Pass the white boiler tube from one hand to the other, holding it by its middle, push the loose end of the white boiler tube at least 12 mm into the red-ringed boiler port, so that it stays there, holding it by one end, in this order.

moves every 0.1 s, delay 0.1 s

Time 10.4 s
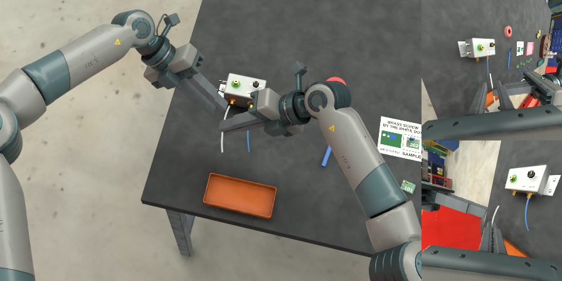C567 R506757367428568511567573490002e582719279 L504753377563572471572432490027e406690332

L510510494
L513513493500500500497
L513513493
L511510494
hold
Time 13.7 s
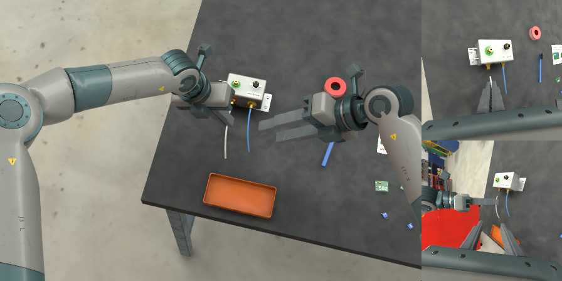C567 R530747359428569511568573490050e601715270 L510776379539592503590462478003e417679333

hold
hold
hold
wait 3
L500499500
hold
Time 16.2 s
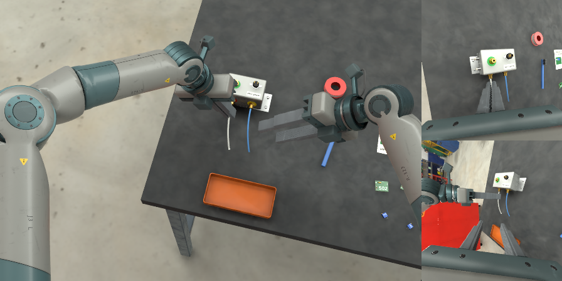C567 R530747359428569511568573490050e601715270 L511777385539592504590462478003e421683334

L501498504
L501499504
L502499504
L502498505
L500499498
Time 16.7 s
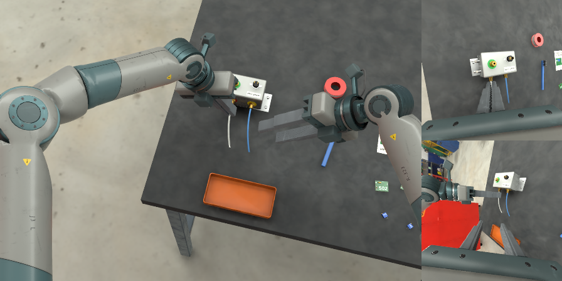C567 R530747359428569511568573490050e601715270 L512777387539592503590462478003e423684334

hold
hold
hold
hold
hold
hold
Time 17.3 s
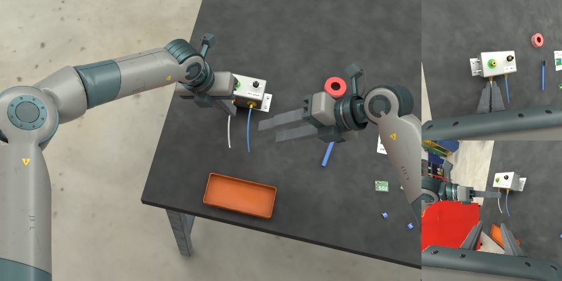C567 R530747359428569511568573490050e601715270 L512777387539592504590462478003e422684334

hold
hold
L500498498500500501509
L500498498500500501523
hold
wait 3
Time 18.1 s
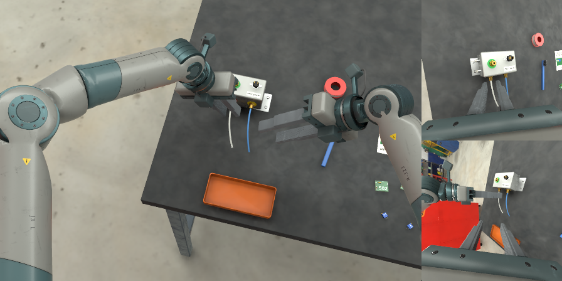C567 R530747359428569511568573490050e601715270 L512777386539592503590463478026e423683334

L499494498
L496488498500500500512
L492475496
L490463493500500500516
L491455489
L493453485500500500506
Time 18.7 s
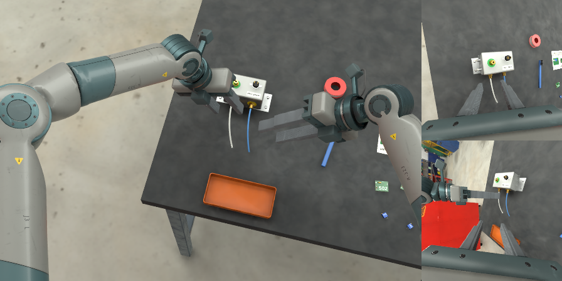C567 R530747359428569511568573490050e601715270 L510771386539592504590463478054e420680333

L496461486
L498472489
L499484493
hold
hold
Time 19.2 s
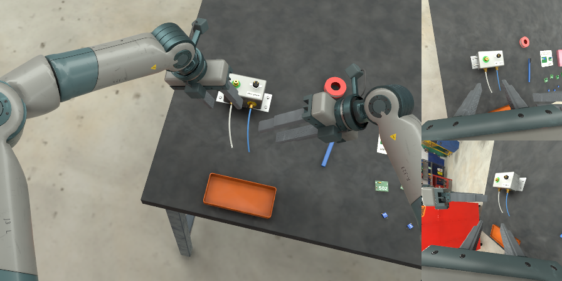C567 R530747359428569511568573490050e601715270 L508757382539592504590463478060e414671331

hold
hold
hold
hold
hold
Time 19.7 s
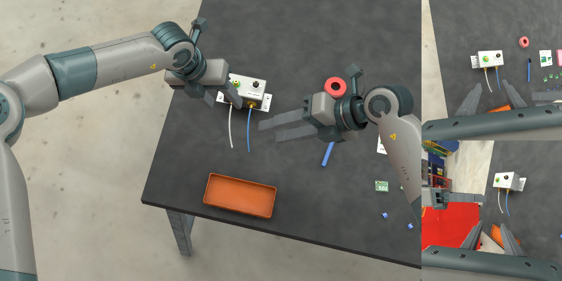C567 R530747359428569511568573490050e601715270 L508756381539592503590463478060e414671331

hold
hold
hold
hold
hold
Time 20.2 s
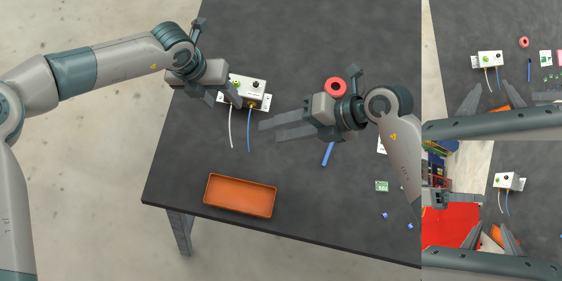C567 R530747359428569511568573490050e601715270 L508756381539592503590463478060e414671331

done
